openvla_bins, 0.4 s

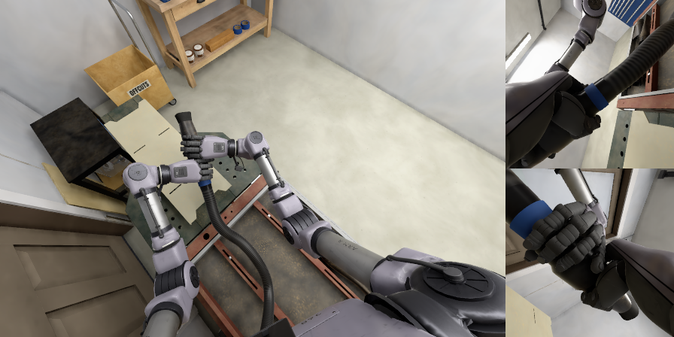R -227 -64 678, -90 -10 43, -44 15 -88, 39, tips 10 20 123, 23 71 125, 5 77 125, -14 81 122, -36 83 109. L -179 22 701, 34 -6 94, -94 7 35, 17, tips 20 -29 121, 22 -63 123, 5 -60 123, -12 -66 121, -37 -89 109. Base. Camera 1713, 0 -39 -92

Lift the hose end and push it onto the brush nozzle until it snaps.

127 120 127 128 128 128 64 128 127 129 128 128 128 128 128 128 128 128 128 128 129 128 130 136 129 128 128 128 7 128 128 128 128 128 128 128 128 128 128 128 128 128 128 128 128 128 128
